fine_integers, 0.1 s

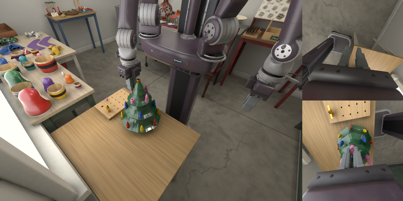R 361 -41 1015, 1 0 -100, -100 -3 -1, 12. L 171 417 1051, 0 -1 -100, 99 11 0, 22. Base. Camera 695 363 1429, -55 -46 -70, -65 76 1
36115,-4051,101528,-22456,21881,-83,1184,17104,41666,105054,20953,23335,-172,2183,0,0,0

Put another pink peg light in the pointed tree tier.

36131,-4021,101014,-22443,21872,-96,944,17081,41668,105056,20953,23336,-171,2183,14,0,-1
